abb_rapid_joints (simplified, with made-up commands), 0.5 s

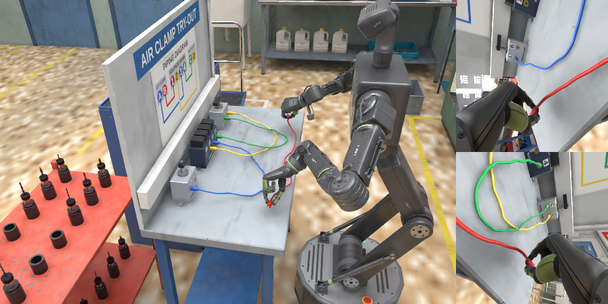R joints 13 54 -43 140 -2 -100 33, 359 -299 62, 8 -57 -82, 99 14 0, 2, tips 15 36 124, 17 61 126, 6 45 62, -10 43 56, -22 42 51. L joints 38 71 -72 140 7 -91 52, 357 336 61, 7 57 -82, -99 13 0, 3, tips 15 -35 124, 16 -60 126, 7 -45 62, -10 -42 56, -22 -42 51. Torso joints 467. Base. Camera 222 1417 996, 21 -81 -55, -97 -23 -4
T_ROB_R: MoveAbsJ [12.7,53.7,-42.6,139.9,-2.4,-99.6,33.5], v10, fine, tool0;
T_ROB_R: g_MoveTo 2.4;
T_ROB_R: Set_thumb [14.7,35.6,124.1];
T_ROB_R: Set_index [16.8,60.7,125.7];
T_ROB_R: Set_middle [6.3,45.3,62.4];
T_ROB_R: Set_ring [-10.1,42.6,55.6];
T_ROB_R: Set_little [-21.8,42.0,50.5];
T_ROB_L: MoveAbsJ [37.7,71.1,-71.6,139.5,7.1,-90.8,52.3], v10, fine, tool0;
T_ROB_L: g_MoveTo 2.8;
T_ROB_L: Set_thumb [15.1,-34.7,123.9];
T_ROB_L: Set_index [15.6,-59.6,125.6];
T_ROB_L: Set_middle [6.8,-45.3,62.3];
T_ROB_L: Set_ring [-10.1,-42.2,55.9];
T_ROB_L: Set_little [-21.9,-41.7,50.9];
Set_torso [466.5];
Set_base [0.0,0.0,0.0];

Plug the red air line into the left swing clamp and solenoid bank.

T_ROB_R: MoveAbsJ [26.1,43.4,-46.2,140.0,5.1,-100.9,18.2], v300, fine, tool0;
T_ROB_R: g_MoveTo 0.5;
T_ROB_R: Set_thumb [16.7,49.5,119.7];
T_ROB_R: Set_index [18.4,45.5,120.4];
T_ROB_R: Set_middle [6.3,45.2,62.3];
T_ROB_R: Set_ring [-10.5,42.5,55.8];
T_ROB_R: Set_little [-21.1,41.5,50.8];
T_ROB_L: MoveAbsJ [44.6,74.4,-67.4,139.7,17.3,-77.2,36.0], v150, fine, tool0;
T_ROB_L: g_MoveTo 0.0;
T_ROB_L: Set_thumb [18.1,-56.8,115.2];
T_ROB_L: Set_index [19.7,-36.5,115.6];
T_ROB_L: Set_middle [6.8,-45.4,62.2];
T_ROB_L: Set_ring [-10.2,-43.1,55.4];
T_ROB_L: Set_little [-21.5,-41.7,50.7];
Set_base [0.3,-0.1,0.0];
